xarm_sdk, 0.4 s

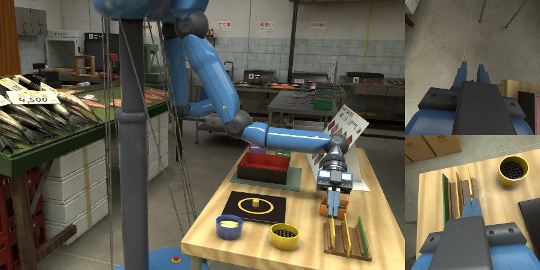R 422 -613 891, -35 -61 -71, -87 49 0, 3. L 472 534 900, 36 62 -69, 87 -50 0, 27. Base. Camera -138 -1411 1345, 21 94 -25, 98 -21 2
right.set_servo_cartesian([422.2, -612.6, 890.6, 179.7, -44.7, -119.3])
right.set_gripper_position(23)
left.set_servo_cartesian([471.8, 534.2, 900.5, 179.9, -46.0, 60.3])
left.set_gripper_position(240)
base.move(0.0, 0.0, 0.0)

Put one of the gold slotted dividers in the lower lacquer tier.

right.set_servo_cartesian([422.0, -576.2, 931.0, 180.0, -45.0, -106.2])
right.set_gripper_position(0)
left.set_servo_cartesian([471.5, 534.4, 900.4, 179.8, -46.0, 60.3])
base.move(0.1, 0.1, 0.0)
